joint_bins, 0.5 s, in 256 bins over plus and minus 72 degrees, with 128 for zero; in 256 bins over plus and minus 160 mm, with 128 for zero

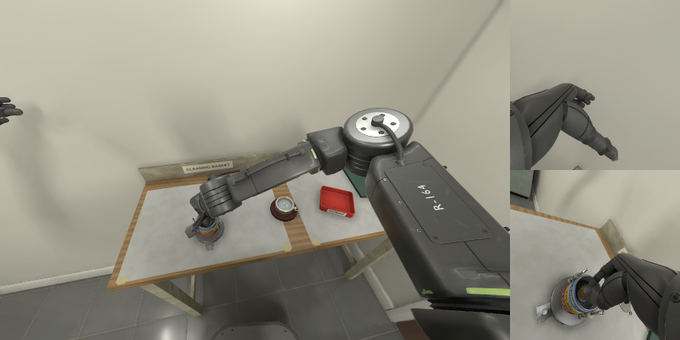R joints 100 6 -109 111 54 -55 76, 406 138 71, 0 0 -100, 71 71 0, 4, tips 13 27 104, 14 49 105, 6 38 53, -8 36 48, -19 34 44. L joints 143 105 -114 108 -103 42 -89, 500 502 367, 79 -58 -22, -58 -81 3, 81, tips 13 10 103, 18 -89 104, 3 -90 105, -11 -90 102, -24 -88 86. Torso joints 684. Base. Camera 135 0 518, 72 -3 -69, -3 -100 0

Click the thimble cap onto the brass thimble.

128 128 128 129 128 128 128 49 126 104 136 125 153 137 128 126 134 128 126 134 129 126 132 128 128 128 128 128 128 128 255 128 128 128 128 128 128 128 128 128 128 128 128 128 128 128 128 128 128 128
